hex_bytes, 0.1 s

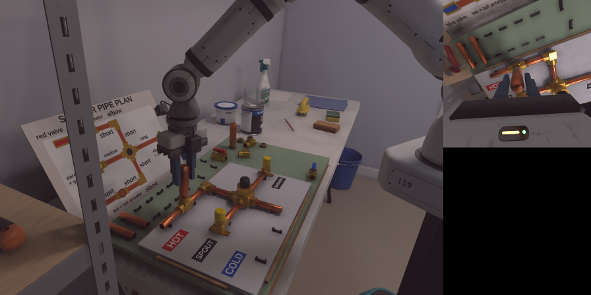R -79 362 641, 0 100 0, 68 0 74, 33. Base. Camera 509, 1 40 91, 100 -3 0

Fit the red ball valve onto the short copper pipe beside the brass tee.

8007FF7D5800800800B41800800800
